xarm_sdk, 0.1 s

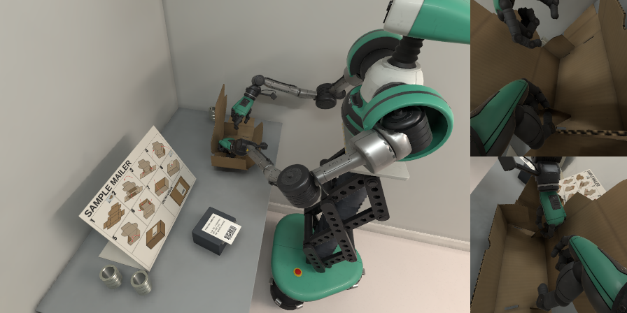R 488 -179 116, 11 3 -99, 40 91 7, 36, tips 15 11 112, 15 82 113, 6 44 74, -10 40 66, -22 39 60. L 527 -33 47, 33 -2 -94, -52 83 -20, 0, tips 16 -37 104, 19 -51 108, 7 -45 62, -10 -43 56, -22 -41 51. Base. Camera 317 809 878, 14 -71 -69, -98 -21 2
right.set_servo_cartesian([487.8, -178.6, 116.2, 176.0, 5.3, 156.1])
right.set_gripper_position(322)
right.move_thumb(15.4, 11.5, 111.8)
right.move_index(15.0, 81.8, 112.9)
right.move_middle(6.2, 43.8, 74.1)
right.move_ring(-10.0, 40.3, 65.7)
right.move_little(-21.6, 38.9, 59.5)
left.set_servo_cartesian([527.1, -32.6, 47.0, -167.9, 15.2, -144.8])
left.set_gripper_position(0)
left.move_thumb(16.0, -37.4, 104.3)
left.move_index(19.3, -51.2, 107.9)
left.move_middle(6.6, -44.9, 62.3)
left.move_ring(-10.0, -43.4, 55.7)
left.move_little(-21.9, -41.4, 50.9)
base.move(0.0, 0.0, 0.0)

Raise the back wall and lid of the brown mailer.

right.set_servo_cartesian([488.7, -178.4, 115.6, 176.1, 5.2, 156.1])
right.set_gripper_position(327)
right.move_thumb(15.4, 11.4, 111.8)
right.move_index(14.9, 82.6, 112.9)
right.move_middle(6.2, 43.8, 74.2)
right.move_ring(-10.0, 40.3, 65.9)
right.move_little(-21.3, 38.9, 59.6)
left.set_servo_cartesian([526.9, -7.0, 39.6, -168.5, 15.2, -144.7])
left.move_thumb(19.6, -54.1, 95.1)
left.move_index(23.4, -34.5, 95.6)
left.move_middle(6.6, -44.6, 62.5)
left.move_ring(-10.3, -42.8, 56.0)
left.move_little(-21.6, -41.4, 50.8)
base.move(0.0, 0.1, 0.0)
